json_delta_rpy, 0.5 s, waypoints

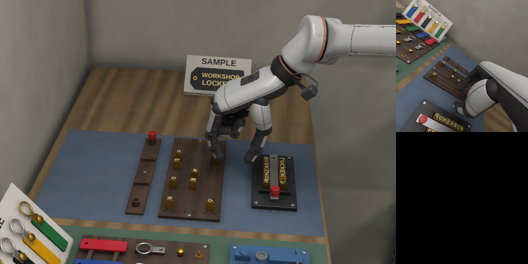R 594 -117 70, 4 1 -100, 95 31 4, 23, tips 22 35 177, 22 98 178, 9 62 102, -14 57 92, -31 57 82. Base. Camera 212 959 799, 34 -79 -51, -91 -41 3

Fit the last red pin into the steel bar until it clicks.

{"arm": {"position": {"x": 194.9, "y": -51.4, "z": -1.1}, "rotation": {"roll": 0.8, "pitch": -1.6, "yaw": -0.4}, "thumb": {"thumb_x": 0.6, "thumb_y": 0.7, "thumb_z": -0.7}, "index": {"index_x": -0.2, "index_y": -0.3, "index_z": -0.1}, "middle": {"middle_x": -0.2, "middle_y": 0.2, "middle_z": 2.3}, "ring": {"ring_x": -0.2, "ring_y": 0.1, "ring_z": 1.6}, "little": {"little_x": 0.7, "little_y": -1.1, "little_z": 2.4}}, "base": {"forward": 0.1, "left": 0.0, "turn_left": 0.0}}
